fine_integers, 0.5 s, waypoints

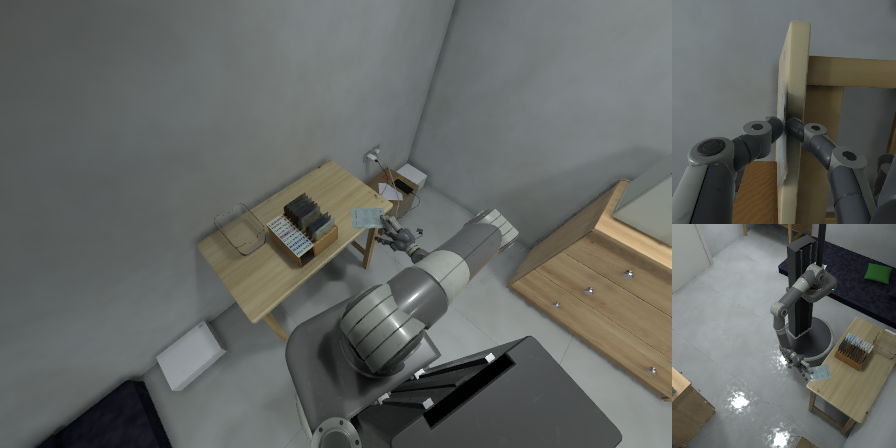R 492 -385 4, 99 9 -5, -5 -1 -100, 0, tips 0 -13 176, 30 115 164, 0 11 180, -30 116 164. Base. Head -28 55. Camera 4 122 932, 51 -27 -82, -47 -88 0
49219,-38486,387,-12923,11768,-11233,41,0,-1272,17632,3034,11497,16434,0,1099,18009,-3034,11589,16398,0,0,0,-4876,9586

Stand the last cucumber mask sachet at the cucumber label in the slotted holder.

49427,-38373,5665,-14997,13240,-9791,0,0,-896,17563,3034,11715,16317,0,367,17675,-3034,11707,16325,7,-6,-2,-4864,9598
